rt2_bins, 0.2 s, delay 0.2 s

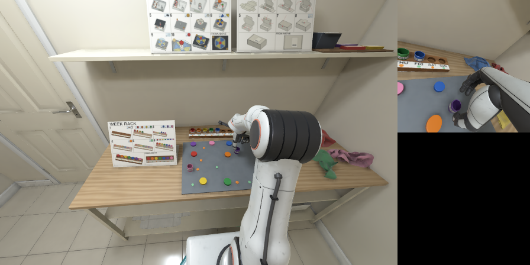R 666 -184 94, 1 0 -100, 69 -73 1, 62, tips 21 24 177, 34 108 178, 9 108 178, -14 57 93, -30 56 85. Base. Camera 27 148 736, 77 -7 -63, -9 -100 0

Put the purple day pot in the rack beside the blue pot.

0 129 128 126 128 128 128 139 128 128 128 128 128 128 128 128 128 128 128 128 128 128 128 128 128 128
